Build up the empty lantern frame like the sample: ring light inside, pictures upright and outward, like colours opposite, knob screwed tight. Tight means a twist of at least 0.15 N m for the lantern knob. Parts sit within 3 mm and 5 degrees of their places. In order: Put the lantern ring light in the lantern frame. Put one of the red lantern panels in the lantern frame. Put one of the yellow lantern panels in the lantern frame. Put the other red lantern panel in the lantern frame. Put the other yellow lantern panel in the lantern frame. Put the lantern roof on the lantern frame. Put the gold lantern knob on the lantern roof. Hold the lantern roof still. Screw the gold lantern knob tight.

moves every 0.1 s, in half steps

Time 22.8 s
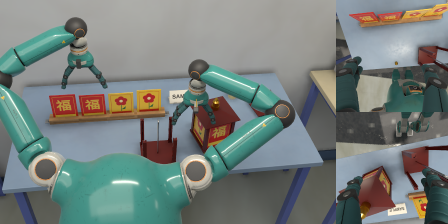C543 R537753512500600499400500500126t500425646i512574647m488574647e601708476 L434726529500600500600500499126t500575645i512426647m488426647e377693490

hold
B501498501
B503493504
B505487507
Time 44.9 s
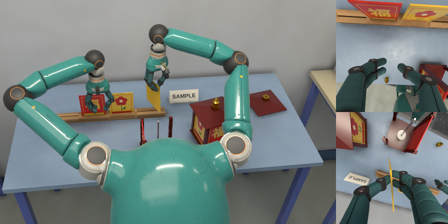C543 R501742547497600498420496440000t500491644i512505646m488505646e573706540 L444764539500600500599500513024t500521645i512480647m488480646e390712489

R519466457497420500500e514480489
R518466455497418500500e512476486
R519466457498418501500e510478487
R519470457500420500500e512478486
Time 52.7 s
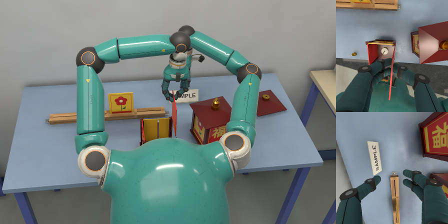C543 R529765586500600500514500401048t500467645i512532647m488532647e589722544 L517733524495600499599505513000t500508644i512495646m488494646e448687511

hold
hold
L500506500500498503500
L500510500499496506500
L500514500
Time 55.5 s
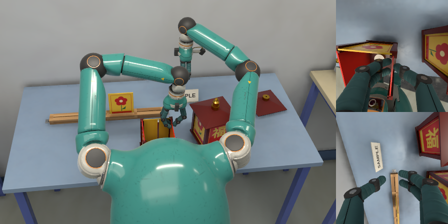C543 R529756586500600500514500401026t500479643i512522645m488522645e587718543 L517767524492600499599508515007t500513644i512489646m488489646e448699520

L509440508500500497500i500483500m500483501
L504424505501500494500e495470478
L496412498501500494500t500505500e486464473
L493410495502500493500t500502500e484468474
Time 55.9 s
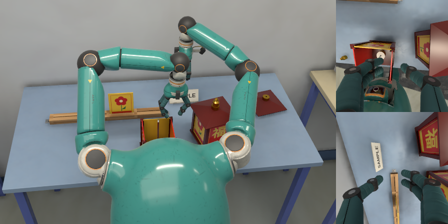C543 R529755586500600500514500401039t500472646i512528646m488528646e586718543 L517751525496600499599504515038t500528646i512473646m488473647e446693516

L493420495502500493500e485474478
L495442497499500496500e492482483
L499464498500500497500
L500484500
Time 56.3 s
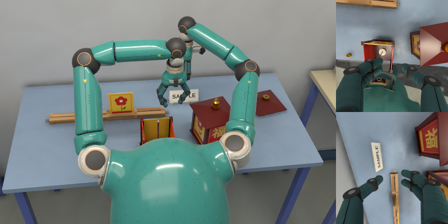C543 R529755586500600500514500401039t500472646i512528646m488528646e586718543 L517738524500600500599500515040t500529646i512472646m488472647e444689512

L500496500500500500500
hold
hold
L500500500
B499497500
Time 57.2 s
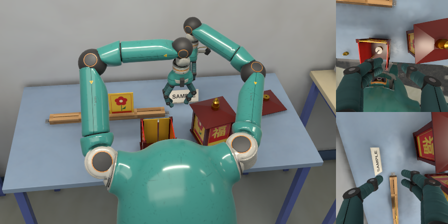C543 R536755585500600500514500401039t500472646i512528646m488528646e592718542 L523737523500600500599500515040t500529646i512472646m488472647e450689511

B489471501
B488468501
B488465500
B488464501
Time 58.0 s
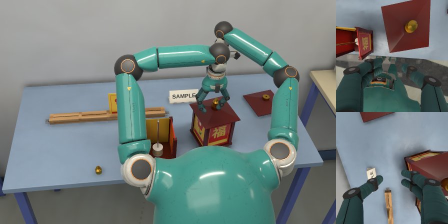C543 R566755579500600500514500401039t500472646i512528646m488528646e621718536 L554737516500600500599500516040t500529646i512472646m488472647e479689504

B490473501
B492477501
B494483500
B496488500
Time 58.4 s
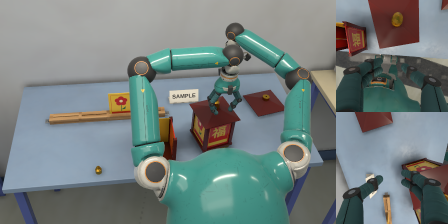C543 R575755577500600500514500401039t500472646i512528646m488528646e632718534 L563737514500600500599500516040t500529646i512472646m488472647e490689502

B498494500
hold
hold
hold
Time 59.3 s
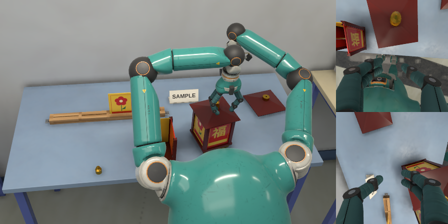C543 R576755577500600500514500401039t500472646i512528646m488528646e633718534 L564737514500600500599500516040t500529646i512472646m488472647e491689502

R512508506500520500500 L476506514500490500500
R523514512500540500500 L453510525500480500500t500495500m500505500
R534518516500556500500 L432514537500472500500t500496500i500505500m500505500
R542524520500570500500 L414518549500466500500t500493498i500504499m500505499
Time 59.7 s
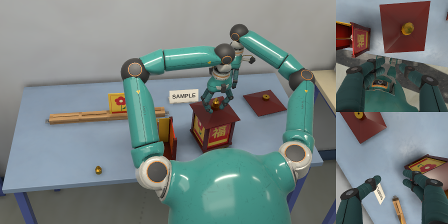C543 R581758579500600500487500401048t500467646i512532646m488532646e637719534 L554739519500600500596500529029t500523646i512478646m488478647e483691501

R545526520500578500500e529508495 L401522556500460500500t500498500i500502500m500502500
R547526524500580500500e526506494 L396522558500456500500t500494498i500504499m500505499
R547526524500580500500e525504493 L394522557500456500500t500501501i500499501m500499501
R547528524500582500500 L394522557500458500500i500500501m500500501
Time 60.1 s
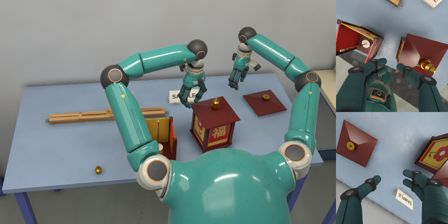C543 R590764584500600500434500425048t500467646i512532646m488532646e642721533 L532744531501600500582500557020t500518644i512481646m488482646e467696498

R547526524500582500500 L396522558501458502500t500503501e446520477
R547528524500582500500 L397522557500456503500m500499500e454518478
R549528522500580500500 L397522557501456502500e458522483
R549528522500580500500 L396522558500458500500e463524486
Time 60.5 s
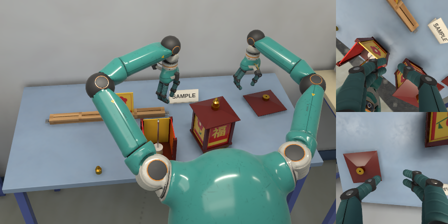C543 R601770589500600500403500476048t500467646i512532646m488532646e647723532 L510749543500600500560500580024t500521645i512480647m488480647e456701493

R546526522500582500500 L396522558500458500500e471522490
R547528524500582500500 L396522558501456502500e477522493
R547528524502580499500 L397522557501456502500e483518498
R547528524502580499500 L396524558501458502500
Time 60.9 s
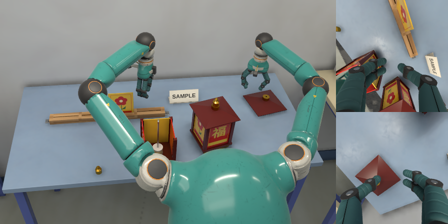C543 R611776594500600500406500535048t500467646i512532646m488532646e650725531 L487754555500600499531500595024t500521645i512480647m488480647e450706492

R547526524500582500500 L396524558501458502500
R549528522500582500500 L397526557500458500500
R547526524500582500500e503510500 L403528555500460500500
R547530524500580500500e500510503 L418530545501466502500
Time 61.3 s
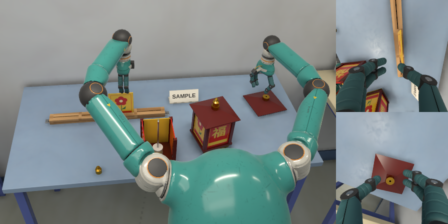C543 R621782599500600500444500583048t500467646i512532646m488532646e651728531 L465759567501600499500501600024t500521645i512480647m488480647e451711496

R546532522500578500500e500514503 L438530535501474502500
R541530519500570500500e500514503 L464528522501484502500
R533526515502556499500e498510504 L485528510
R520524509502534499500 L497516503501498502500
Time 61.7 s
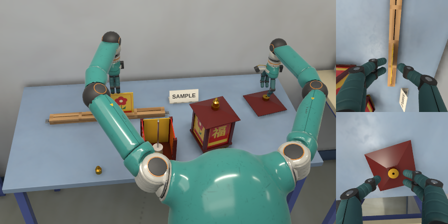C543 R630788604500600500492500600048t500467646i512532646m488532646e651731532 L456766572501600499487501599024t500521645i512480647m488480647e452715499

R508526504500516500500
R501516502
hold
hold
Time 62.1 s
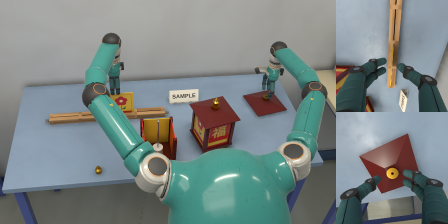C543 R631791604500600500499500600048t500467646i512532646m488532646e651733532 L456767572500600499486501599024t500521645i512480647m488480647e451715499

L500508500t500496500i500505500m500505500
L500518500t500495500i500506500
L500528500t500495500i500506500m500506500
L501534502t500495500i500506500m500506500
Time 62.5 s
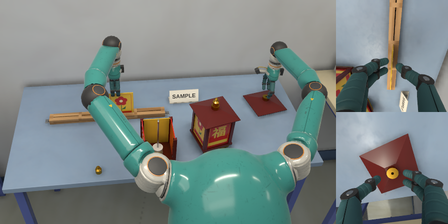C543 R631791604500600500499500600048t500467646i512532646m488532646e651732532 L456771572500600499486501599014t500516645i512486647m488485647e451716499

L501532502t500495500i500506500m500506500
L500524500t500495500i500506500m500506500
L500512500t500495500i500506500m500506500
Lt500495500i500506500m500506500
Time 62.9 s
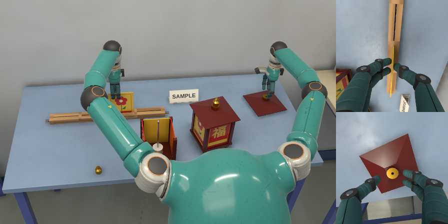C543 R631791604500600500499500600048t500467646i512532646m488532646e651732532 L456775572500600499486501599002t500511646i512492647m488491647e450718499

L500500500t500495500m500505499
Lt500495498i500505498m500504498
Lt500486492i500512493m500511494
L500498500t500478486i500519489m500518490
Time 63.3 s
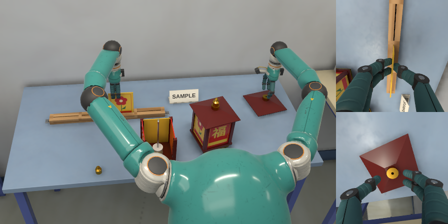C543 R631791604500600500499500600048t500467646i512532646m488532646e651732532 L456775572500600499486501599000t500509645i512494647m488494646e450718499

L500484500t500476485i500520489m500519490
L500468500t500476486
L503452495
L507440484
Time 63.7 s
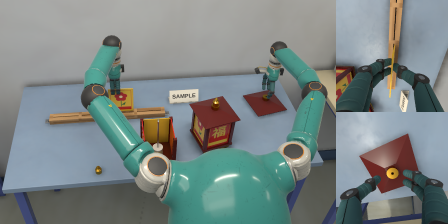C543 R631791604500600500499500600048t500467646i512532646m488532646e651732532 L456767572500600500486501599000t500508645i512494646m488494646e450716498

L513432459
L520428432
L526424415e466458435
L530422407e469460433
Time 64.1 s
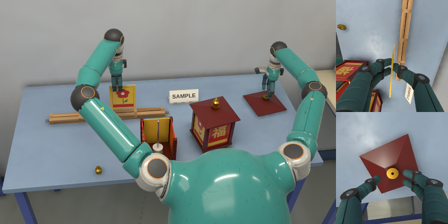C543 R631791604500600500499500600048t500467646i512532646m488532646e651733532 L461752557500600500487500599000t500508645i512494646m488494646e445708488

L533422401497500500500
L533422401
L533424401496500498500
L533426401
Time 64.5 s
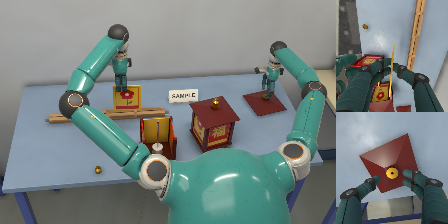C543 R631791604500600500499500600048t500467646i512532646m488532646e651733532 L468735536500600499487501599000t500508645i512494646m488494646e439703474

L534444396494500499500
L537464390493500498500
L545484390493500498500
L554496392493500498500
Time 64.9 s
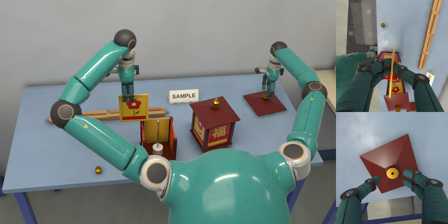C543 R631791604500600500499500600048t500467646i512532646m488532646e651733532 L477729513500600497487503599000t500508645i512494646m488494646e435703464

L573500413e496506498
L589502438e512494524
L592506462
L582508475
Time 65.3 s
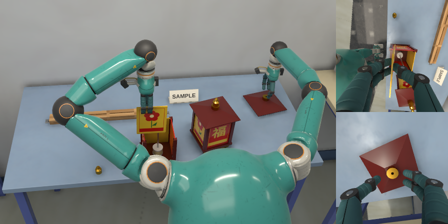C543 R631791604500600500499500600048t500467646i512532646m488532646e651732532 L495730501500600496487504599000t500508645i512494646m488494646e436702466

L556516486e518494532
R500500500 L528522493e505508522
L509518498
hold
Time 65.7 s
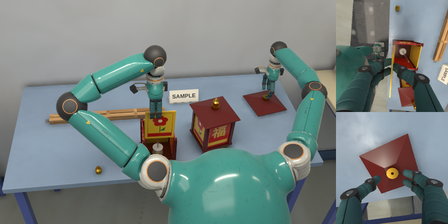C543 R631791604500600500499500600048t500467646i512532646m488532646e651732532 L500733499500600495487505599000t500508645i512494646m488494646e439701470

hold
hold
hold
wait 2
R500514500t500505500i500495500m500495500 L501504502496498498500
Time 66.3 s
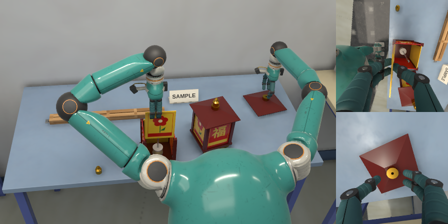C543 R631791604500600500499500600048t500467646i512532646m488532646e651733532 L500733499501600495487505599000t500508645i512494646m488494646e438701470

R500528500 L500510503493498498500
R500536500t500505500 L500516503496498498500
R500532500t500506500i500495500m500495500 L500518500
R502520499t500506500i500495500m500495500 L499522498
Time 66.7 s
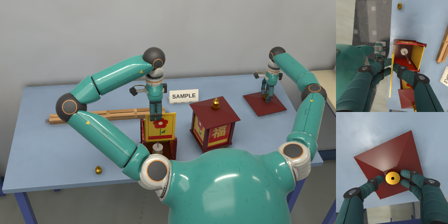C543 R631798604500600500499500600035t500474646i512526646m488526646e651736532 L500736500502600492485508599000t500508645i512494646m488494646e438703471

R500506500t500506500 L499530498
Rt500506500i500496500m500495500 L500554500
Rt500506500i500496500m500495500 L500576500
Rt500506500i500496500 L500594500
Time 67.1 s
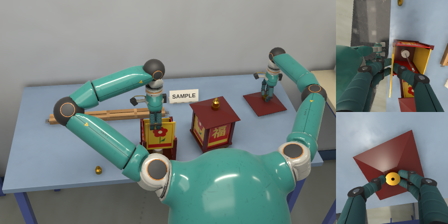C543 R631799604500600500499500600025t500480646i512521646m488521647e652736532 L500750500502600493485508599000t500508645i512494646m488494646e436706470

Rt500500499i500496500m500501500 L500600500e486524496
Rt500506498i500497499m500496499 L500590500
Rt500516493i500489496m500488496 L500572500
Rt500525489i500483494m500481493 L500548500
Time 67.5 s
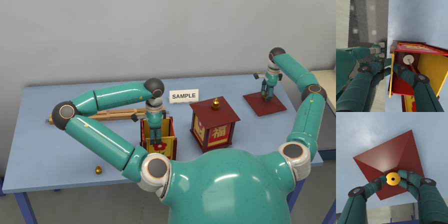C543 R631799604500600500499500600022t500481645i512520646m488520646e652736532 L500768500502600492485508599000t500508645i512494646m488494646e433711471

Rt500519492i500486495m500485495 L500528500
hold
L500502500
hold
hold
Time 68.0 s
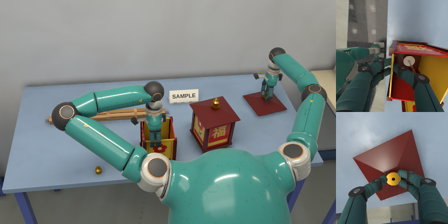C543 R631799604500600500499500600021t500482645i512520646m488520646e652736532 L500770500502600493485507599000t500508644i512494646m488494646e433713471

R500486500 Lt500488494i500510495m500510496
R497468500500498500500 L500498500t500499500i500501500m500501500
R483448495500490500500 Lt500502500i500499500m500499500
R464436488500480500500 L500496500t500503500i500497500m500497500
